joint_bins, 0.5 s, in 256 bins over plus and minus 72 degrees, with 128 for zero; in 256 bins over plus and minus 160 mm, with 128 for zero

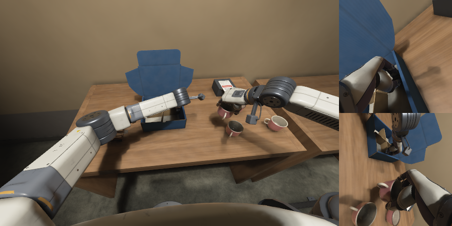R joints 64 82 -69 127 65 -51 -2, 490 -317 952, 26 -25 -93, 70 72 0, 49, tips 15 4 126, 16 91 128, 6 45 63, -11 43 56, -22 42 51. L joints 66 0 -81 73 25 -80 76, 616 -104 840, 5 0 -100, -100 -3 -5, 0, tips 16 -36 123, 23 -50 124, 7 -49 125, -10 -42 56, -22 -41 51. Torso joints 670. Base. Camera 127 -8 1377, 65 -7 -76, -10 -99 0

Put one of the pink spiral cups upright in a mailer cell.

128 128 128 128 128 128 128 90 128 128 128 128 128 128 128 128 128 128 128 128 128 128 128 132 123 125 118 131 126 137 0 128 128 128 128 128 128 128 128 128 128 128 128 128 128 128 128 128 128 128
